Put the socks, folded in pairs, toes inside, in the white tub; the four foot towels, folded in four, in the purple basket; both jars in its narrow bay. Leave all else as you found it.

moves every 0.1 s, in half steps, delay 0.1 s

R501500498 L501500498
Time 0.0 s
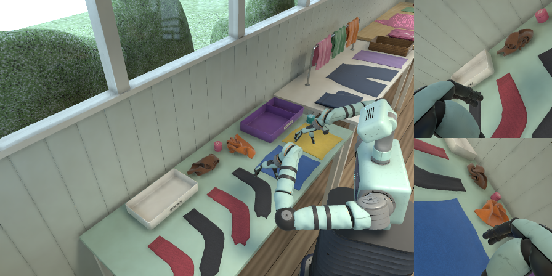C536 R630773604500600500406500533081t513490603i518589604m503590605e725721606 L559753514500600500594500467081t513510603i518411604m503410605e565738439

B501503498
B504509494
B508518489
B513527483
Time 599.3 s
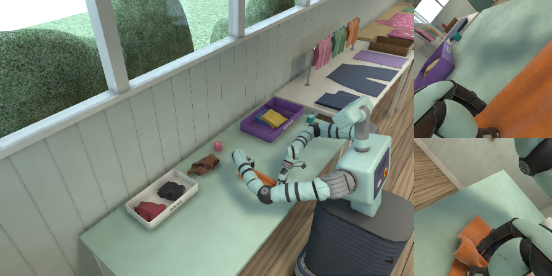C536 R589811552496600496433495426017t513525604i518555605m503555605e651770628 L549811588503600504435505424016t513474604i518446605m504445605e559774504

R514502515t500495500i500505500m500504500 L514502515t499510500i500495500m500495500
R514500515t500499500i501500500m500501500 L514502515t499505500i500499500m500499500
R514500515t500497500i500502500m500503500 L516500512t500506500i500497500m500497500
R514500513 L514502513i500498500m500498500
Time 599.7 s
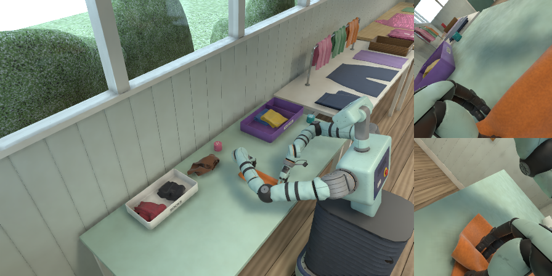C536 R592811555496600496433495426028t512519605i518560605m503560605e655770631 L552811591503600504435505424032t512486605i518441605m504441605e560774506

R511500512 L511502512t500501499m500498500
R508500508t500498500i500501500m500501500 L511500510i500498500m500498500
R508494506i500501500 L508494506t500498500
R505486505i500502500m500502500 L505486505i500498500m500498500
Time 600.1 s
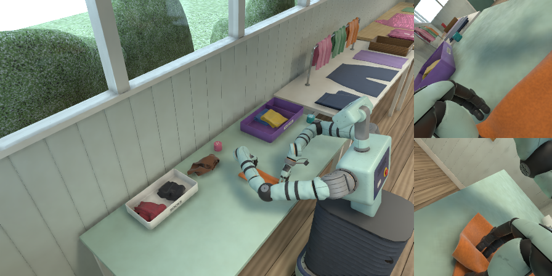C536 R594811558496600496433495426032t512517605i518561605m503562605e657770633 L554811594503600504435505424037t512488604i518438605m504438605e560774508

R505478503 L505478503t500498500
R504472501t501498500i500502500m500502500 L504470501t500499500i500497500m500497500
R502464499t501497500i500502500m500502500 L502464499i500498500
R499458496 L501458496t500502500i500497500m500497500
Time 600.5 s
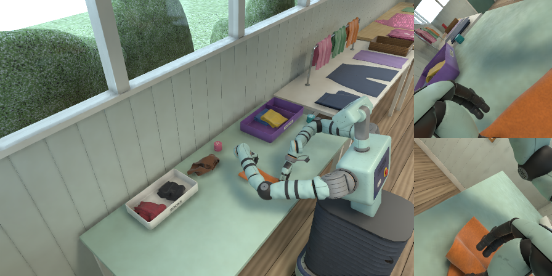C536 R595805559497600496433495426035t513516605i518563605m503564605e657767635 L555805595503600504435505424038t512486604i518436605m504436605e560772509

R498452494t500496500i500504500m500504500 L498452492t500503500i500497500m500497500
R498450492m500503500 L496448493
R498468494 L499468496
R499490498
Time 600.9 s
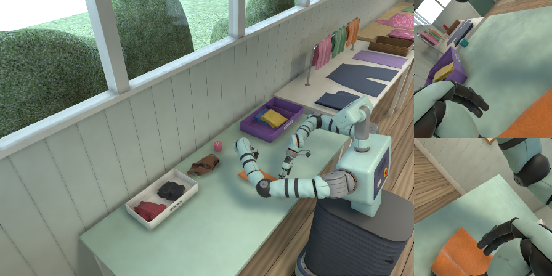C536 R594795557496600496433495426043t513512605i518567605m503567605e655759635 L554795593503600504435505424043t512489604i518433605m503433606e558767508

L502500499
hold
R501502498 L499500496
R495508489 L493508487
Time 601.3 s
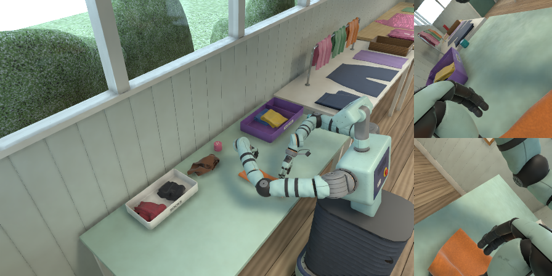C536 R594794557497600496433495426044t513511605i518568605m503568605e654758635 L554794593503600504435505424044t512489604i518433605m503433606e558766508

R489516480t500501500i500499500m500499500 L484516477t500499500i500501500m500501500
R488520476 L478520473
R488520476t500502500 L478520473t500498500
R488520476t500501500 L481518474
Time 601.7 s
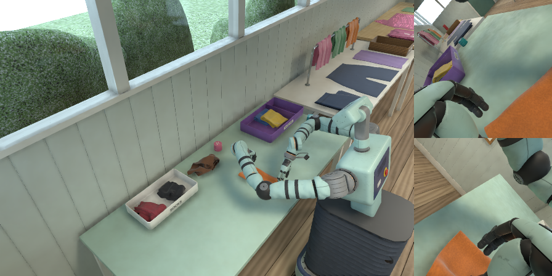C536 R591798553497600496433495426042t513512605i518567605m503567605e652760632 L550798589503600504435505424043t512488604i518433605m503433606e557767505

R486520477 L481518474m500501500
R486520477i500499500m500499500 L481520474
R488518478 L481520476
R494520485 L488520485
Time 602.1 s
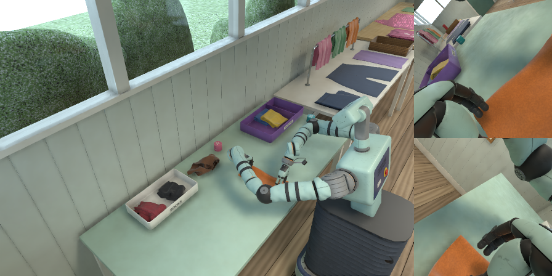C536 R588802548497600496433495426041t513513605i518566605m503566605e648763627 L545802583503600504435505424041t512487604i518434605m504434606e557769501

R498522494 L496520493
R501522498 L501522498
R501522498 L501522498
R499522498 L501522498
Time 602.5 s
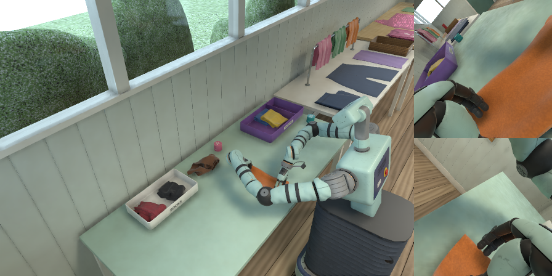C536 R587807547497600496433495426041t513513605i518566605m503566605e647766624 L544807581503600504435505424041t512487604i518434605m504434606e558772500

R499520498 L499522498
R499522498 L499522498
R501522498 L501520498
R502514499 L501512498
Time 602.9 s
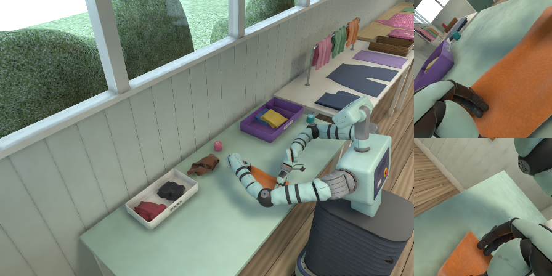C536 R586811546496600496433495426041t513513605i518566605m503565605e648769623 L543812581503600504435505424041t512487604i518434605m503434605e559774500

Li500501500
R500510500m500502501 Lt501500501
Rt501500500i500499500
hold
Rt501502500i500497500m500499500 Lt501498500i500503500m500502500
Rt501507500i500496500m500498500 Lt501493499i500505499m500503499
Rt502514498i500491499m500495499 Lt502486498i500509499m500505499
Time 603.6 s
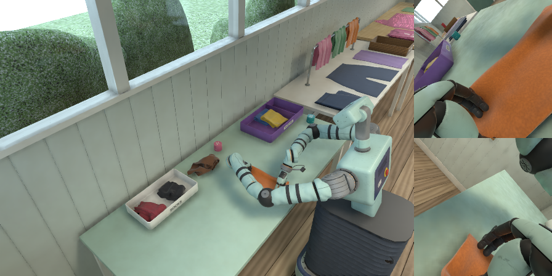C536 R587812546497600496432495426040t512513604i518566605m504565605e648770623 L543812581503600504435505424040t512487605i518434605m503434605e559774500

Rt502521496i500488498m500493499 Lt502480496i500512498m500507499
Rt502519496i500488498m500493499 Lt502482496i500511498m500507499
Ri500491498m500494499 Li500509498m500506499
Rt501503500i500496499 Lt500497500i500505500m500504500
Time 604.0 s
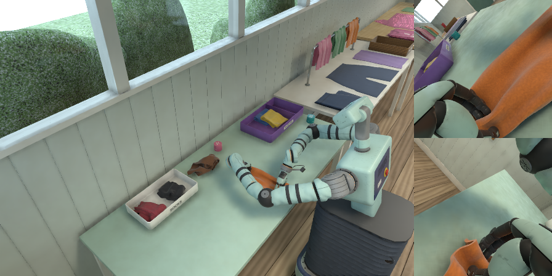C536 R586812546497600496432495426016t513529602i518556604m504558604e648770623 L543812581503600504435505424017t514472602i518444604m504441604e559775500

Rt500499501i500498500m500498501 Lt499501501i500502500
Rt500498501i500499500 Lt499502501m500501501
Rt500496502i500500501m500500501 Lt499504501i499500500m500500501
Rt500492502i500503501m500502501 Lt499507502i500498501m500498501
Rt499490502i500504501m500504501 Lt499509502i500496501
Rt500489502i500505501 Lt499509502i500496501m500497501
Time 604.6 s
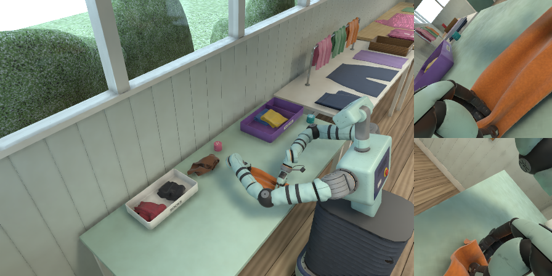C536 R586812546496600496432495426012t513530602i518554605m504555604e648770623 L543812581503600505435506424015t514472602i517445604m504443604e559775500

Rt500489502i500505501m500504501 Lt499509502i500495501
Rt500492502i500502500m500501501 Lt499504501i500498501m500498501
Rt500493502 Lt499501500
Rt500501500i500497499m500499500 L500510500t500494499i500504499m500501500
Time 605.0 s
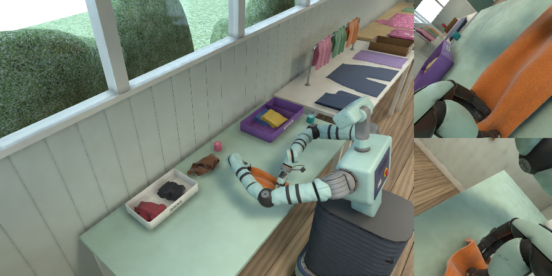C536 R586812546496600496432495426022t513523604i517558605m503558605e648770623 L543812581503600505436505424022t513477604i517443605m503442605e559774500

Rt501509498i500492498m500497499 Lt500489497i500507498m500503499
Rt502515495i500489497m500495498 Lt501485496i500510497m500505499
R500508500t502516495i500490497 Lt501486496i500510498m500505499
Ri500492498m500496499 Lt501489496i500509497m500504499
Lt501489496i499509497m500504499
